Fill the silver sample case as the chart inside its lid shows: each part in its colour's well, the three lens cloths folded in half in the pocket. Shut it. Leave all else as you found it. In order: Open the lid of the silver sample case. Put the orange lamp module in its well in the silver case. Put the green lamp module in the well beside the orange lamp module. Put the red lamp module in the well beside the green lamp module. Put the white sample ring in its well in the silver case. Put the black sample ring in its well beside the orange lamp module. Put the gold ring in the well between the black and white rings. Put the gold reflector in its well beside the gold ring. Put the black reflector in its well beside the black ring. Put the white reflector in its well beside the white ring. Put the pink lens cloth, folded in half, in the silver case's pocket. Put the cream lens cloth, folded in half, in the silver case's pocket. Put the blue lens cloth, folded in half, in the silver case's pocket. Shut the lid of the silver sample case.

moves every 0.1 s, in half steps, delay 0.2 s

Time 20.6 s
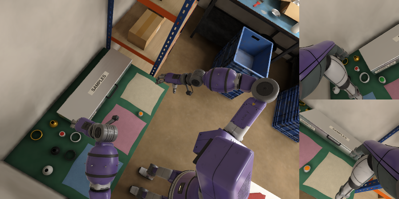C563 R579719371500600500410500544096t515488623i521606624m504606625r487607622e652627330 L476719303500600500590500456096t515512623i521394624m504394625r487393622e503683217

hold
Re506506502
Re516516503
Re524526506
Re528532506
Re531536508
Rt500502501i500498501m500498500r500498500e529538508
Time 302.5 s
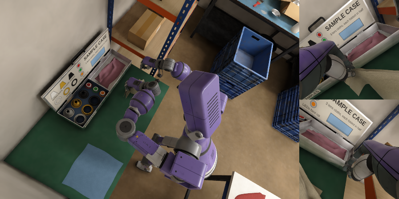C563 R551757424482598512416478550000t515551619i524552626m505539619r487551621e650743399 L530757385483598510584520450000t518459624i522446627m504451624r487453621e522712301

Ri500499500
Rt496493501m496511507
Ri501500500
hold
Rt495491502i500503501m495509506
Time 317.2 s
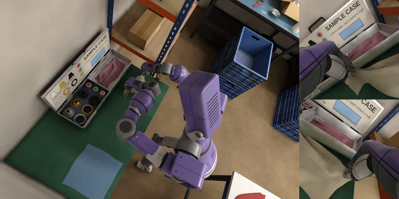C563 R554768419491599506417489554000t515538625i516553626m506545563r490543556e650746397 L530757385483598510584520450000t518459624i522446627m505451624r487453621e522712301

R495476512504498506500
R495474510504498506500
R495476510504496506500
R495478510504496504500
R497482508502498504500
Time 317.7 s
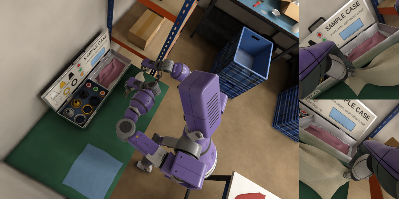C563 R552760423486598510416483551000t515538625i516553626m506545563r490543556e650743399 L530757385483598510584520450000t518459624i522446627m505451624r487453621e522712301

R498488506
R500494502
hold
hold
hold
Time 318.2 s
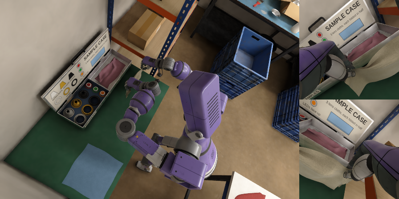C563 R551757424484598511416481551000t515538625i516553626m506545563r490543556e649742400 L530757385483598510584520450000t518459624i522446627m505451624r487453621e522712301

hold
B503500500
B514500500
L498502502 B529500500
L492504505500500500500 B541500500
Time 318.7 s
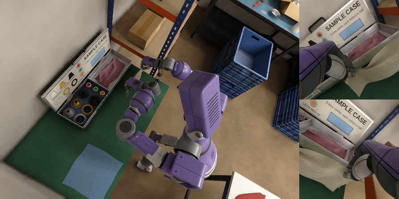C563 R550757424483598511416480551000t515538625i516553626m506545563r490543556e648742401 L529757385482598510584520450000t518459624i522446627m505451624r487453621e520712302

B544500500
R496502502 B535500500
B519500500
hold
hold
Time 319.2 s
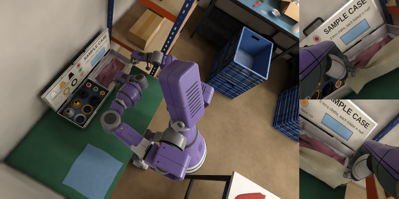C563 R532758434484598510416481551000t515538625i516553626m506545563r490543556e631742409 L511758394483598510584520450000t518459624i522446627m505451624r487453621e503712310

hold
hold
hold
hold
hold
